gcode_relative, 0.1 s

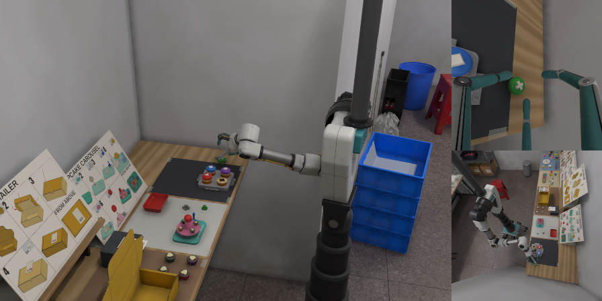R 620 -429 871, 62 -45 -65, -25 -89 38, 64, tips 0 -38 200, 34 19 200, -33 19 199. Base. Camera -193 1438 2015, 34 -80 -49, -92 -39 0

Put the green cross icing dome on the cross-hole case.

G91 G1 X0.9 Y-1.0 Z-1.5 A0.0 B0.0 C0.0 S64.8
